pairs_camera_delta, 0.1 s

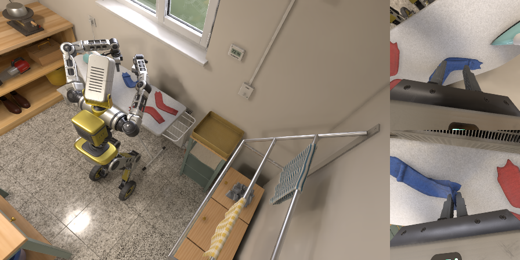R -457 -414 1711, -21 56 80, 95 33 2, 8. L -604 -484 1624, -18 57 81, -31 -81 50, 40. Base. Camera 2195, 18 -57 -80

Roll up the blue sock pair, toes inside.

R: position x=+0 y=-3 z=-3 rotation rx=+0.0 ry=+0.0 rz=-0.1 grip=-1 | base forward=+0 left=+0 turn_left=+0.0
